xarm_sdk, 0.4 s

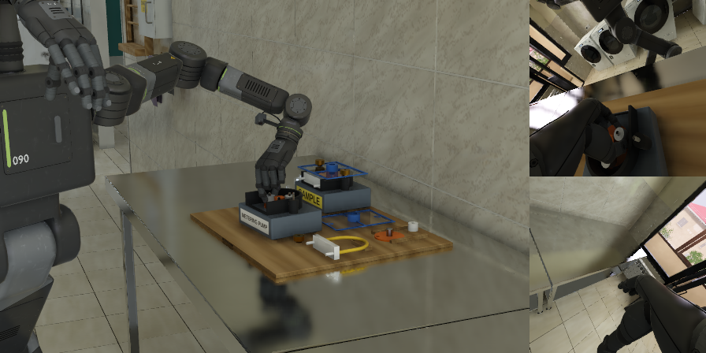R 462 -197 451, 0 0 -100, 100 0 0, 96, tips 15 -12 123, 21 106 124, 4 106 125, -13 107 122, -28 104 102. L 163 588 89, 0 0 -100, -7 100 0, 11, tips 15 -29 124, 15 -65 125, 7 -45 63, -10 -42 56, -22 -42 51. Camera 1436 -937 616, -63 74 -23, 77 64 -2
right.set_servo_cartesian([461.6, -197.4, 451.4, -180.0, 0.0, 90.0])
right.set_gripper_position(850)
right.move_thumb(14.9, -12.0, 123.1)
right.move_index(21.1, 105.6, 124.2)
right.move_middle(3.9, 106.3, 125.3)
right.move_ring(-12.6, 106.7, 121.6)
right.move_little(-28.2, 104.4, 102.2)
left.set_servo_cartesian([163.5, 588.2, 89.2, 179.8, 0.2, -176.2])
left.set_gripper_position(99)
left.move_thumb(14.5, -29.1, 124.1)
left.move_index(15.1, -65.5, 125.0)
left.move_middle(6.8, -45.2, 62.8)
left.move_ring(-10.4, -42.4, 55.8)
left.move_little(-22.1, -42.0, 50.5)

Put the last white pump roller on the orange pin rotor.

left.set_servo_cartesian([170.6, 591.6, 113.1, 179.8, 0.3, -175.2])
left.set_gripper_position(213)
left.move_thumb(14.5, -19.8, 124.1)
left.move_index(15.1, -74.1, 125.0)
left.move_middle(6.8, -44.2, 68.8)
left.move_ring(-10.4, -41.4, 59.8)
left.move_little(-22.1, -41.0, 53.6)
